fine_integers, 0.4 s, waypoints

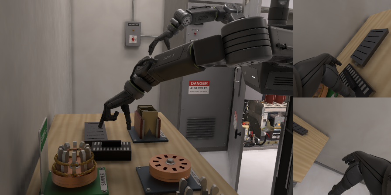R 466 -325 1130, 0 0 -100, 100 0 0, 81, tips 13 -10 103, 18 89 104, 3 90 105, -11 90 102, -24 88 86. L 588 252 944, 3 2 -100, -100 -4 -3, 52, tips 12 5 105, 12 -84 105, 6 -37 62, -8 -33 56, -18 -33 50. Base. Camera 451 1049 1220, 5 -97 -22, -100 -6 4
46636,-32511,113015,-22199,-22207,15,8060,1254,-1035,10329,1775,8898,10428,331,8962,10528,-1055,8989,10218,-2367,8784,8576,58846,25164,94364,-22434,21497,-75,5239,1228,464,10458,1248,-8395,10545,554,-3676,6235,-838,-3339,5573,-1812,-3257,5044,0,0,0

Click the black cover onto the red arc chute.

46627,-32537,112995,-22202,-22210,18,8060,1252,-1034,10330,1776,8897,10428,330,8961,10529,-1056,8989,10218,-2368,8783,8577,59315,26666,92336,-24006,20236,-24,5228,1225,384,10455,1256,-8351,10539,555,-3677,6245,-842,-3334,5567,-1794,-3252,5046,5,-1,-2
